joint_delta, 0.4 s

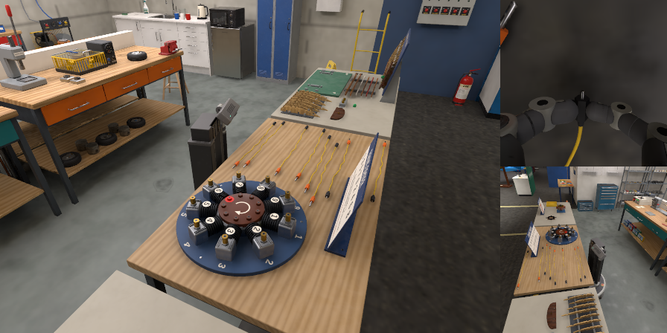R joints -17 75 21 60 -41 60 -126, 667 328 30, -4 1 -100, -86 51 3, 8, tips 0 -18 157, 30 114 165, 0 13 159, -30 115 165. Torso joints 79. Base. Camera 404 -1338 1644, -16 82 -56, 98 19 0

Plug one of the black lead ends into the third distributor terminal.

R538427494597501504499492t500505498i500497502m500491496r500499501 B500500500
